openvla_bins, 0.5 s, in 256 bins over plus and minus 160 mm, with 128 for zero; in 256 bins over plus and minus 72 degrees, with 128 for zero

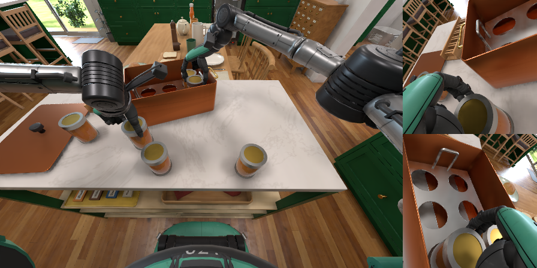R -23 -214 532, -1 62 78, -90 -34 26, 62, tips 15 8 124, 24 86 126, 7 85 126, -10 43 56, -22 42 51. L -204 -24 402, 0 61 79, 70 57 -44, 62, tips 15 -8 124, 24 -85 125, 7 -84 125, -10 -42 57, -21 -41 52. Base. Head 0 43. Camera 417, 0 -61 -79

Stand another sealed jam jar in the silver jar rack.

128 140 142 128 128 128 126 128 128 128 128 128 128 128 128 128 128 128 128 128 128 128 128 128 128 128 128 128 125 128 128 128 128 128 128 128 128 128 128 128 128 128 127 127 128 128 128 128 128
